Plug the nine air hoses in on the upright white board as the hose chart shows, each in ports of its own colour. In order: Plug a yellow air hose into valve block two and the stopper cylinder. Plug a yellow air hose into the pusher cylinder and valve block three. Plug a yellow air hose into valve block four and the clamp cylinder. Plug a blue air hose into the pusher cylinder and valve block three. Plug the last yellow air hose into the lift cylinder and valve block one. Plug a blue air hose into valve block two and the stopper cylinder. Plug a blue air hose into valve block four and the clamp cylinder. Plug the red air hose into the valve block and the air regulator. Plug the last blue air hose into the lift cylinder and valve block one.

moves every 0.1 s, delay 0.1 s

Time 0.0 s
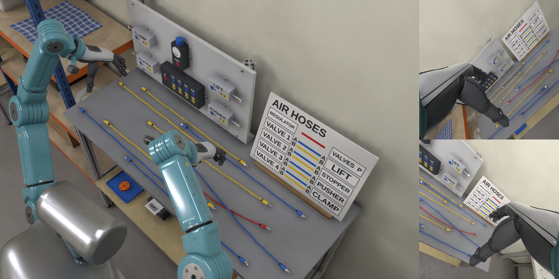C550 R491730416500600500578500562096t515488623i521606624m504606625e494713338 L420707482500600500422500438096t515512623i521394624m504394625e364719463

hold
Lm500502500
Li498500500m500519499
Li496500500m500544485
Li495500500m501556462
Lm502542456
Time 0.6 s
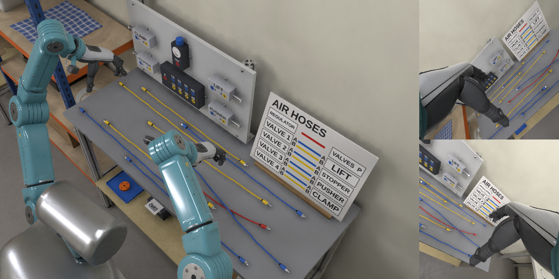C550 R491730416500600500578500562096t515488623i521606624m504606625e494713338 L420707482500600500422500438087t515512623i518395624m504426618e364719463

Li498500500m502519468
hold
Lm500502493
Lm500500495
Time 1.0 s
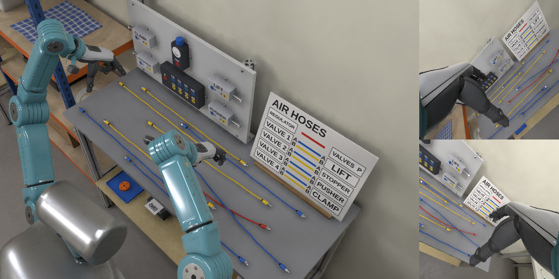C550 R491730416500600500578500562096t515488623i521606624m504606625e494713338 L420707482500600500422500438072t515512623i516395624m506456579e364719463

Rm500498500
Ri498500500m500481499
Ri496500500m500456485
Ri495500500m501444462
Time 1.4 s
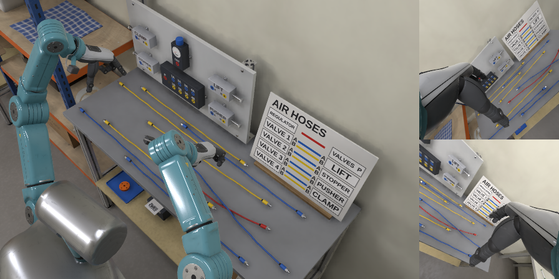C550 R491730416500600500578500562096t515488623i520606624m504595625e494713338 L420707482500600500422500438072t515512623i516395624m506456574e364719463

Rm502458456
Ri498500500m502481468
hold
Rm501498493
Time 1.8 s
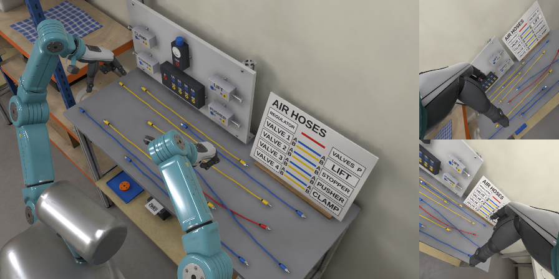C550 R491730416500600500578500562071t515488623i516604624m506544580e494713338 L420707482500600500422500438072t515512623i516395624m506456574e364719463

Rm500500495
R499497500e502501502 L499497499
R499491499e504501506 L498491499e499492498
R498484498e504498508 L498484498e499485497
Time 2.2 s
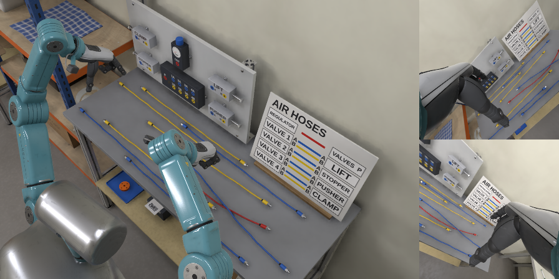C550 R491729416500600500578500562072t515488623i516605624m506544575e494713338 L420706482500600500422500438072t515512623i516395624m506456574e364719463

R498478498500500499500e501493509 L498478498e500479496
R499472499e498489510 L499473499501500499500e502475494
R499472500e496488509 L499472500e504475494
R501477501e496487506 L500476500500500500500e503477495
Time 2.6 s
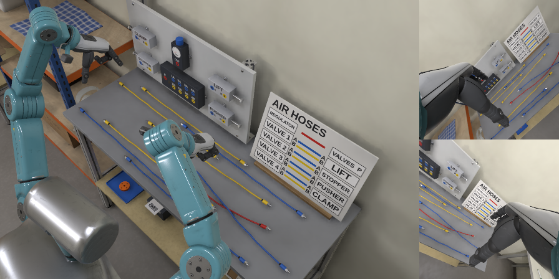C550 R490719415501600500578499562072t515488623i516605624m506544574e494710342 L419696481501600501422501438072t515512623i516395624m506456574e364711461

R501480501e497487504 L501480500e501479497
R500480500e497486503 L501480501e500479497
R500479500e496486504 L500479501e501478497
R500479501e496487505 L501478501e502478496
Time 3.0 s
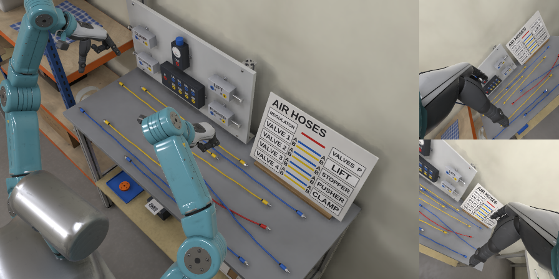C550 R490709415501600500578499562072t515488623i516605624m506544574e492704344 L419686482500600500422501438072t515512623i516395624m506456574e365701459

R501479501e496487506 L502479501e502479497
R502481501e497488506 L501481501e501480498
R501486501500500501500e499492505 L501486501e498484500
R501494502e501497504 L502493502e499490501
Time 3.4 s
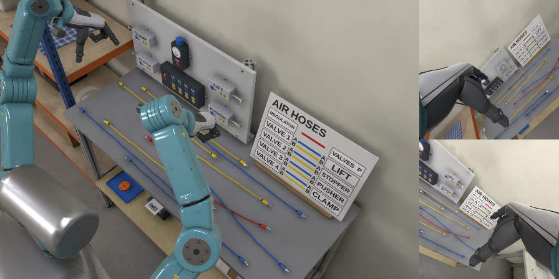C550 R491701415500600500578500562072t515488623i516605624m506544574e490699346 L420678482500600500422501438072t515512623i516395624m506456574e365692458

R502499501 Le500496502
hold
hold
L499499499500500500500
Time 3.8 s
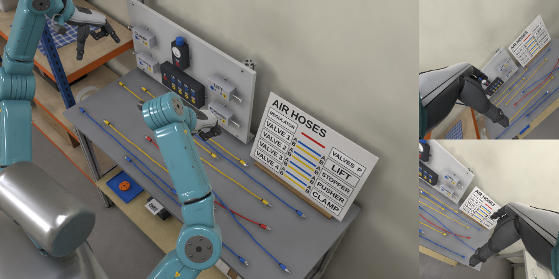C550 R491700416500600500578500562072t515488623i516605624m506544574e491698347 L421677483500600500422500438072t515512623i516395624m506456574e365690459

hold
hold
L502501500
L505504501500500501500
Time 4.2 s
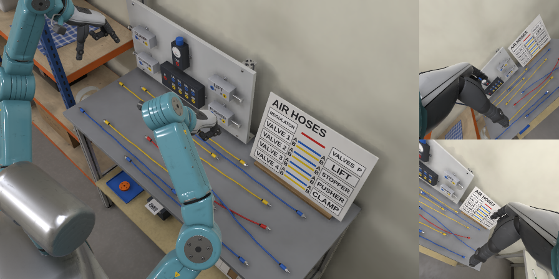C550 R491700416500600500578500562072t515488623i516605624m506544574e491698347 L420677482500600500422500438072t515512623i516395624m506456574e365690459

L509508502501501503500
L513513503501501504500
L517518504501501504500
L521523504502502505500e514512509
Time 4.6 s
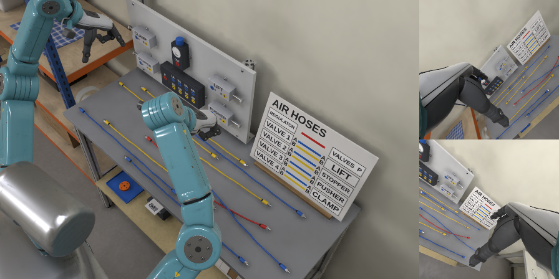C550 R491700416500600500578500562072t515488623i516605624m506544574e491698347 L425681483496600501421498438072t515512623i516395624m506456574e367691459

L525528504503503506500e519515511
L528532504503503507500e519517510
L530537504503504507500e518519510
L531542502503505507500e519523511
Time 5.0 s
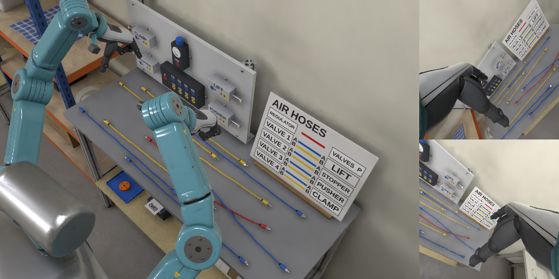C550 R491700416500600500578500562072t515488623i516605624m506544574e491698347 L435694485487599506419493441072t515512623i516395624m506456574e374697463

L532547501503506507500e521528512
L533551499503506506500e519530511
L532555496502507506500e519533510
L530559493502508505500e519538510
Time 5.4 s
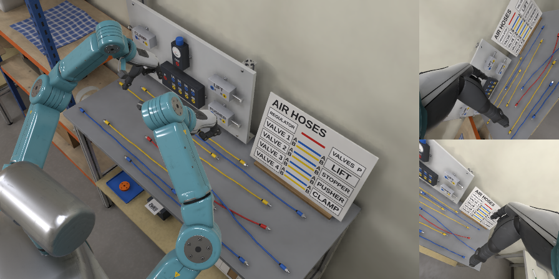C550 R491700416500600500578500562072t515488623i516605624m506544574e491698347 L449714486478597512416487448072t515512623i516395624m506456574e382708468

Re500499500 L528561490502509504500e517542509
L525563487501509504500e516545506
L522564483500509503500e513547504
L519565480499509501500e510550502
